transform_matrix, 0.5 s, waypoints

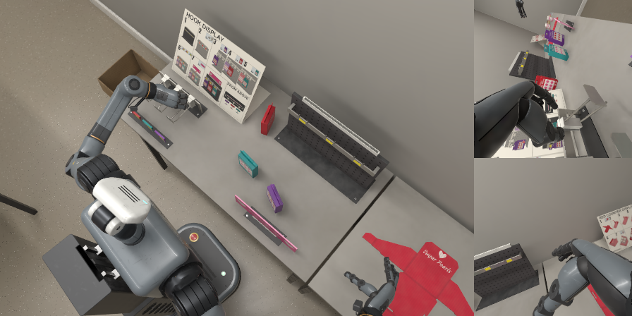R 480 -472 360, 32 71 -63, 91 -42 -2, 96, tips 17 -13 122, 29 106 123, 6 107 125, -18 107 121. L 457 443 123, 57 8 -82, -32 94 -14, 23, tips 17 -19 123, 26 -73 125, 6 -44 75, -13 -40 67. Base. Camera 176 -340 1584, 19 29 -94, 76 -65 -5
right matrix: 0.280 0.906 0.316 0.480 0.563 -0.422 0.710 -0.472 0.777 -0.021 -0.629 0.360; gripper: 0.096; thumb: 0.017 -0.013 0.122; index: 0.029 0.106 0.123; middle: 0.006 0.107 0.125; ring: -0.018 0.107 0.121
left matrix: -0.756 -0.323 0.569 0.457 -0.342 0.937 0.077 0.443 -0.558 -0.137 -0.819 0.123; gripper: 0.023; thumb: 0.017 -0.019 0.123; index: 0.026 -0.073 0.125; middle: 0.006 -0.044 0.075; ring: -0.013 -0.040 0.067
base: 0.000 0.000 0.000

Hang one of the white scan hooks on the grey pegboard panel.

left matrix: -0.766 -0.319 0.558 0.488 -0.336 0.939 0.075 0.441 -0.547 -0.130 -0.827 0.084; gripper: 0.017; thumb: 0.017 -0.024 0.123; index: 0.026 -0.068 0.125; middle: 0.006 -0.043 0.075
